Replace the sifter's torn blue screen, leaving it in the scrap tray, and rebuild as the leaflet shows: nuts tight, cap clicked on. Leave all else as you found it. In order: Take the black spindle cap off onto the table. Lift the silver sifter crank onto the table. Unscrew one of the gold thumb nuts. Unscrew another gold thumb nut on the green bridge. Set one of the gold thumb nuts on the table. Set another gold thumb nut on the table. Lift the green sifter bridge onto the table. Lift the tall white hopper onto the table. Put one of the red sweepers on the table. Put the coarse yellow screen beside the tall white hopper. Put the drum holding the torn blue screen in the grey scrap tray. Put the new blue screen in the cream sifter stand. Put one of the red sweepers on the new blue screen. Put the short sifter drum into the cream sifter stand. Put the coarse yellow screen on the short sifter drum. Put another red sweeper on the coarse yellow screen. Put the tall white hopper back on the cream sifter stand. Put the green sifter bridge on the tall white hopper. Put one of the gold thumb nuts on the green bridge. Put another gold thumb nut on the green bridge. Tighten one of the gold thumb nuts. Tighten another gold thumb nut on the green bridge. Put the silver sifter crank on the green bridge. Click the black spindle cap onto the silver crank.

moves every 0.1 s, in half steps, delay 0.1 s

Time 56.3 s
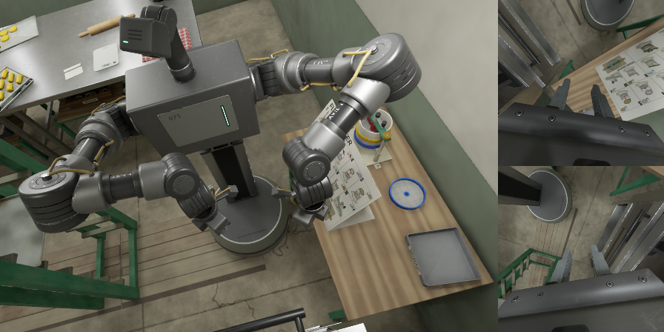C560 R443706307501600500572499431036e382619295 L509705308500600499554501584040e545611350

R505502502 B505503515
R502494518 B510503528
R501496515 L501496515 B515503536
B520503542
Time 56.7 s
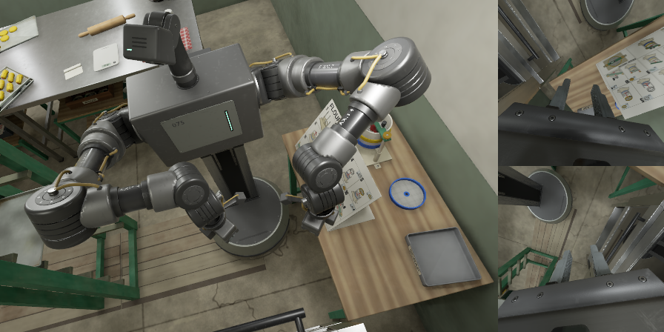C560 R451706305500600500576500435036e386619290 L517706309500600499549501587040e547611350

B526504546
B531504550
R501504496 B535504554
L500500504 B538504560
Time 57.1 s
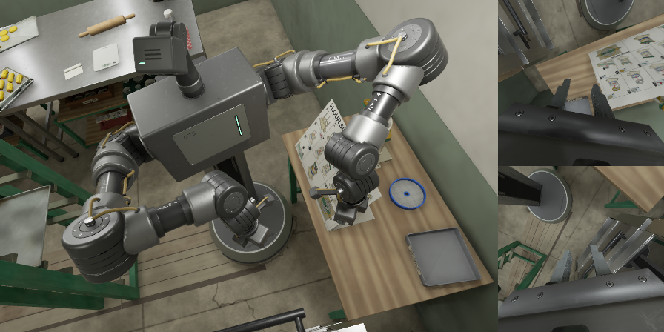C560 R473707298500600501586500449036e410619275 L537706314500600500533500594040e559611361

B540504565
B542504569
B543504571
B543504573
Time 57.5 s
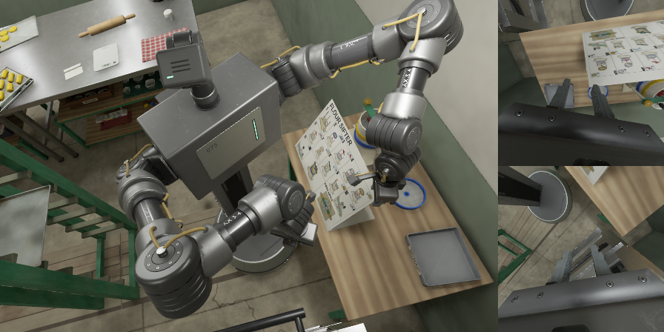C560 R503706296500600500595500470036e446619259 L562706327500600499511500599040e572611376

B543503573
R499500504 B542503571
B539503568
B537503566
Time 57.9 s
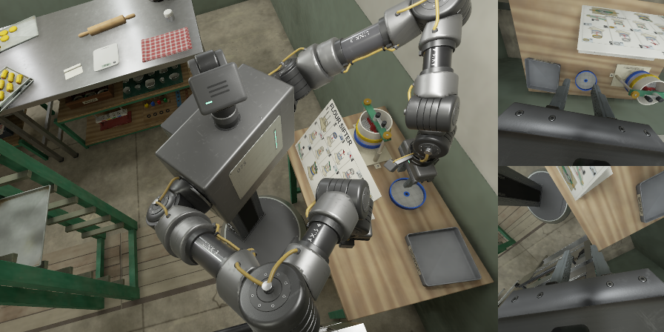C560 R534707297500600502600500493036e488618253 L584706340501600501487499599040e583611397

B534502559
B531502553
B527501546
B522501537
